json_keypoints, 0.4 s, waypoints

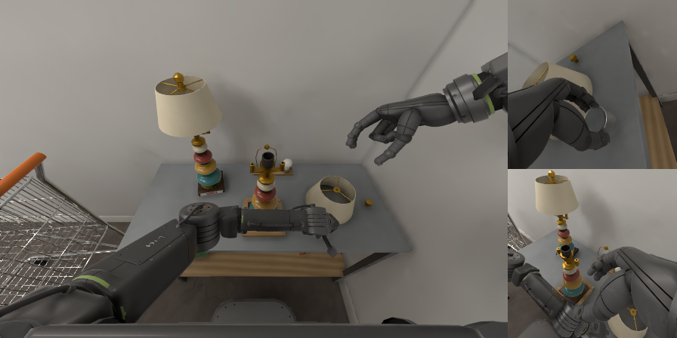R 365 -207 450, -31 48 -82, 93 32 -17, 48, tips 12 8 105, 20 69 105, 5 70 106, -8 33 55, -18 33 50. L 367 -251 54, 0 0 -100, -50 87 0, 34, tips 13 -14 105, 20 -61 106, 5 -61 106, -8 -33 50, -18 -33 45. Base. Head 0 48. Camera 132 -3 657, 67 0 -74, 0 -100 0
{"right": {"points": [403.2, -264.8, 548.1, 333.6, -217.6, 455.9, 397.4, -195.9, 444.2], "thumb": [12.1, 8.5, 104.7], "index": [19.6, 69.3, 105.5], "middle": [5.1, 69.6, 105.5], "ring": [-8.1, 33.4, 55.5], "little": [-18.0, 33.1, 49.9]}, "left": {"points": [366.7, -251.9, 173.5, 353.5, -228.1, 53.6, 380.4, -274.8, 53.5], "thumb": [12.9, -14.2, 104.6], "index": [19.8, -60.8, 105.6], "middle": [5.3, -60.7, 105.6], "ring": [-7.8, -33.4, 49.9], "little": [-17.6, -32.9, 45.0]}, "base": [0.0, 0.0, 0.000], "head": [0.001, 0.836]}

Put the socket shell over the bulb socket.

{"right": {"points": [402.5, -264.9, 548.3, 333.0, -217.7, 456.1, 396.7, -196.1, 444.4], "thumb": [11.3, 8.4, 104.7], "index": [20.5, 70.1, 105.5], "middle": [5.1, 69.5, 105.5], "ring": [-8.0, 33.4, 54.9], "little": [-17.8, 33.3, 49.4]}, "left": {"points": [366.6, -240.9, 193.5, 356.9, -224.0, 73.4, 377.0, -258.9, 73.7], "thumb": [13.5, -27.2, 102.6], "index": [19.0, -54.2, 104.4], "middle": [5.2, -53.7, 103.5], "ring": [-8.8, -34.3, 47.6], "little": [-17.6, -33.9, 43.3]}, "base": [0.0, 0.5, 0.000]}
